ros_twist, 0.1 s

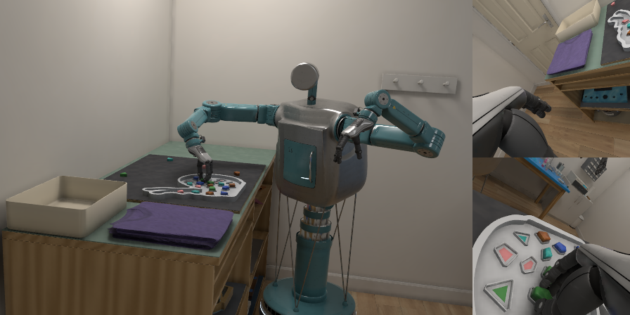R 549 -154 887, 0 1 -100, -5 100 1, 14, tips 16 31 124, 24 59 126, 7 59 125. L 369 441 1080, 0 0 -100, -100 0 0, 96, tips 15 12 123, 21 -106 124, 4 -106 125. Base. Camera 1696 1480 1406, -61 -76 -21, -79 62 5

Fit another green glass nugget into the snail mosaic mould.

right_twist: {linear: {x: 0.000, y: 0.000, z: 0.000}, angular: {x: 0.00, y: 0.00, z: 0.00}}
right_gripper: {position: 0.000}
right_thumb: {thumb_x: 0.001, thumb_y: -0.010, thumb_z: 0.009}
right_index: {index_x: 0.000, index_y: 0.000, index_z: 0.000}
right_middle: {middle_x: 0.000, middle_y: 0.000, middle_z: 0.000}
left_twist: {linear: {x: 0.000, y: 0.000, z: 0.000}, angular: {x: 0.00, y: 0.00, z: 0.00}}
left_gripper: {position: 0.096}
left_thumb: {thumb_x: 0.000, thumb_y: 0.000, thumb_z: 0.000}
left_index: {index_x: 0.000, index_y: 0.000, index_z: 0.000}
left_middle: {middle_x: 0.000, middle_y: 0.000, middle_z: 0.000}
cmd_vel: {linear: {x: 0.000, y: 0.000}, angular: {z: 0.00}}
